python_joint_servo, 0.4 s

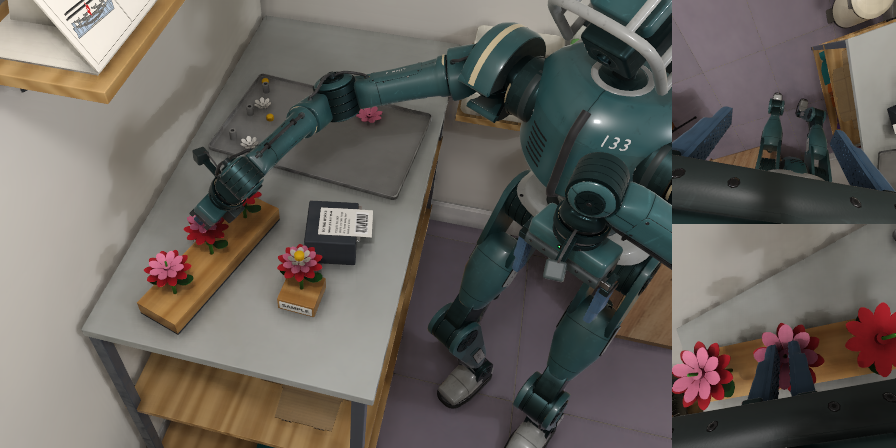R joints 64 48 -57 71 35 -95 -93, 574 -497 162, 15 -55 -82, -96 -27 0, 12. L joints 112 38 -77 104 -66 110 -108, 390 147 400, 0 0 -100, 0 -100 0, 110. Torso joints 423. Base. Camera 997 346 1197, -44 -47 -76, -73 68 0
right.servo_j([1.111, 0.842, -0.997, 1.233, 0.607, -1.665, -1.617])
right.gripper.move(0.012)
left.servo_j([1.950, 0.670, -1.350, 1.814, -1.150, 1.923, -1.887])
left.gripper.move(0.110)
torso.move(0.423)
base.move(0.000, 0.000, 0.000)

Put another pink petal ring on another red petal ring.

right.servo_j([1.093, 0.838, -1.000, 1.223, 0.602, -1.643, -1.607])
right.gripper.move(0.000)
